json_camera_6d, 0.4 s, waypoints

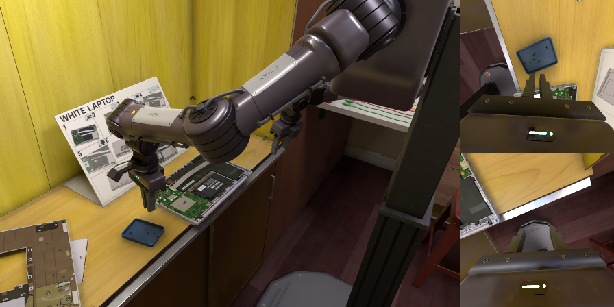R 178 -20 1272, -16 75 64, 77 -31 56, 50. L -221 141 969, -5 84 53, -67 -42 61, 10. Base. Camera 1501, 5 -84 -54
{"right": {"position": [0.178, -0.020, 1.272], "rotation": [-0.621, -0.578, 0.530, 0.768, -0.311, 0.560], "gripper": 0.050}, "left": {"position": [-0.221, 0.141, 0.969], "rotation": [-0.743, 0.327, -0.584, -0.668, -0.425, 0.611], "gripper": 0.010}, "base": [0.000, 0.000, 0.000]}

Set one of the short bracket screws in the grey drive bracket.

{"right": {"position": [0.178, -0.020, 1.272], "rotation": [-0.621, -0.578, 0.530, 0.768, -0.311, 0.560], "gripper": 0.050}, "left": {"position": [-0.217, 0.173, 0.973], "rotation": [-0.921, 0.170, -0.349, -0.386, -0.507, 0.771], "gripper": 0.010}, "base": [0.000, 0.000, 0.000]}
